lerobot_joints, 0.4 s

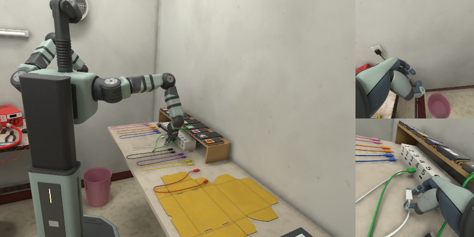R joints 109 52 -45 104 -70 18 -32, 323 -476 12, 19 40 -90, 90 -44 -1, 16, tips 12 19 104, 12 60 105, 5 36 63, -8 34 56. L joints 135 -3 25 104 41 9 71, 596 134 201, 41 -29 -87, -57 -82 0, 11, tips 15 -23 90, 14 -56 91, 6 -36 62, -8 -34 55. Torso joints 747. Base. Camera -1002 -581 647, 94 4 -33, 7 -99 8
{"right_j1.pos": 109.2, "right_j2.pos": 51.7, "right_j3.pos": -45.3, "right_j4.pos": 103.7, "right_j5.pos": -70.5, "right_j6.pos": 17.6, "right_j7.pos": -31.8, "right_grip.pos": 20, "right_thumb_x.pos": 12.4, "right_thumb_y.pos": 19.1, "right_thumb_z.pos": 104.3, "right_index_x.pos": 12.3, "right_index_y.pos": 59.8, "right_index_z.pos": 105.2, "right_middle_x.pos": 5.2, "right_middle_y.pos": 36.3, "right_middle_z.pos": 62.5, "right_ring_x.pos": -8.4, "right_ring_y.pos": 33.8, "right_ring_z.pos": 55.6, "left_j1.pos": 135.2, "left_j2.pos": -3.2, "left_j3.pos": 24.9, "left_j4.pos": 104.0, "left_j5.pos": 40.6, "left_j6.pos": 9.0, "left_j7.pos": 70.9, "left_grip.pos": 13, "left_thumb_x.pos": 14.5, "left_thumb_y.pos": -22.8, "left_thumb_z.pos": 90.3, "left_index_x.pos": 14.5, "left_index_y.pos": -56.4, "left_index_z.pos": 91.4, "left_middle_x.pos": 5.6, "left_middle_y.pos": -36.2, "left_middle_z.pos": 61.9, "left_ring_x.pos": -8.3, "left_ring_y.pos": -33.9, "left_ring_z.pos": 55.2, "t1.pos": 746.8, "forward.pos": 0.0, "left.pos": 0.0, "turn_left.pos": 0.0}

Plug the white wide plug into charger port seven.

{"right_j1.pos": 108.0, "right_j2.pos": 55.1, "right_j3.pos": -42.3, "right_j4.pos": 90.8, "right_j5.pos": -70.7, "right_j6.pos": 0.3, "right_j7.pos": -36.1, "right_grip.pos": 21, "right_thumb_x.pos": 12.9, "right_thumb_y.pos": 18.9, "right_thumb_z.pos": 104.4, "right_index_x.pos": 12.1, "right_index_y.pos": 59.8, "right_index_z.pos": 105.2, "right_middle_x.pos": 5.8, "right_middle_y.pos": 36.4, "right_middle_z.pos": 62.2, "right_ring_x.pos": -8.9, "right_ring_y.pos": 33.7, "right_ring_z.pos": 55.3, "left_j1.pos": 134.7, "left_j2.pos": -3.5, "left_j3.pos": 25.0, "left_j4.pos": 103.2, "left_j5.pos": 40.7, "left_j6.pos": 8.6, "left_j7.pos": 70.7, "left_grip.pos": 14, "left_thumb_x.pos": 14.6, "left_thumb_y.pos": -22.0, "left_thumb_z.pos": 90.3, "left_index_x.pos": 14.5, "left_index_y.pos": -55.8, "left_index_z.pos": 91.3, "left_middle_x.pos": 5.6, "left_middle_y.pos": -36.3, "left_middle_z.pos": 61.7, "left_ring_x.pos": -8.4, "left_ring_y.pos": -33.5, "left_ring_z.pos": 55.1, "t1.pos": 747.0, "forward.pos": -0.3, "left.pos": 0.2, "turn_left.pos": 0.0}
